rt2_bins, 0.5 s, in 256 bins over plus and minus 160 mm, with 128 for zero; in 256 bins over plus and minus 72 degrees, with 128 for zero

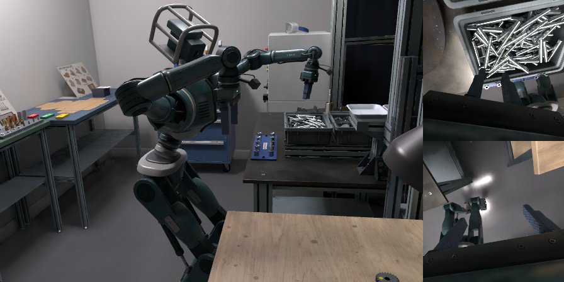R 309 -368 1098, 0 0 -100, 0 -100 0, 110. L 507 407 1037, -15 -10 -98, -28 -95 14, 32. Base. Camera 575 -1472 1410, -27 91 -30, 96 27 -4

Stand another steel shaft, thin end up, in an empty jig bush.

0 128 128 128 128 128 128 0 129 129 128 129 129 128 182 128 128 128
